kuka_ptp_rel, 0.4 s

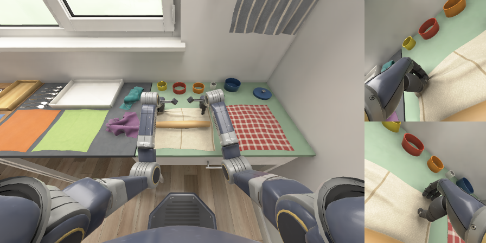R joints -2 36 -12 77 -2 -75 14, 625 -123 820, 3 0 -100, 100 0 3, 37, tips 15 21 124, 21 73 125, 4 73 125, -12 74 122, -28 76 109. L joints -24 36 22 78 -14 -73 1, 617 122 815, 2 0 -100, -100 0 -2, 0, tips 15 -53 119, 17 -58 125, 4 -52 123, -12 -51 122, -27 -53 109. Torso joints 526. Base. Head 0 53. Camera 108 0 1379, 60 0 -80, 0 -100 0

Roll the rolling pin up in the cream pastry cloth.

R: PTP_REL {A1 0.01, A2 -0.23, A3 -0.02, A4 0.39, A5 -0.04, A6 -0.17, A7 0.01}
R: GRIP(44.4)
L: GRIP(0.6)
